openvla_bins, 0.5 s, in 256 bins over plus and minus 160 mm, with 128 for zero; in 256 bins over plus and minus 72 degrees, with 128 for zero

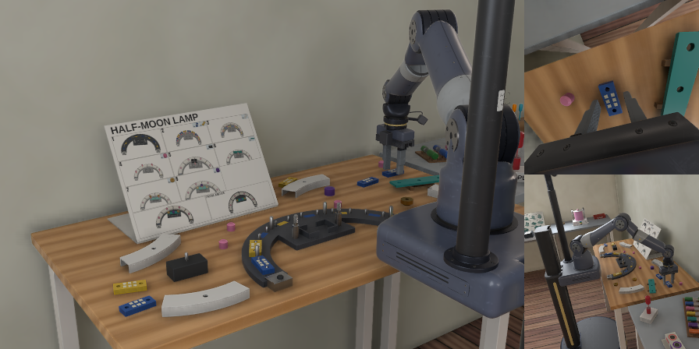R 382 -20 1870, 2 95 32, 53 26 -80, 44. Base. Camera 612, -1 -95 -32

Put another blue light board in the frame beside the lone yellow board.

128 132 129 128 128 129 51 128 128 128
